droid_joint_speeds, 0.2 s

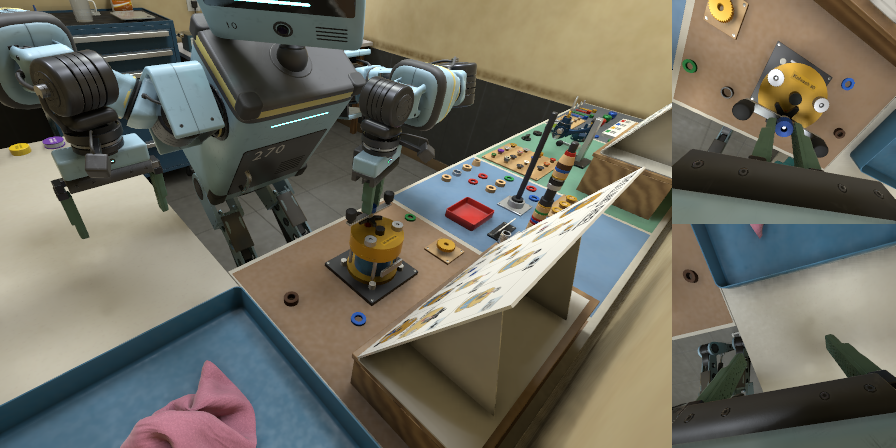R joints 69 128 -22 130 125 -83 20, 295 -439 211, 0 0 -100, 0 -100 0, 110. L joints 139 7 -87 91 -76 95 -79, 467 -36 166, 0 0 -100, 29 -96 0, 23. Torso joints 285. Base. Camera 862 -513 577, -57 55 -61, 66 75 6

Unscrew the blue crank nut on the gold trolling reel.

[0.00, 0.00, 0.00, 0.00, 0.00, 0.00, 0.00, 0.00, 0.09, 0.02, -0.11, 0.03, 0.07, -0.12, 2.07, 0.88, 0.000, 0.000, 0.000, 0.00]
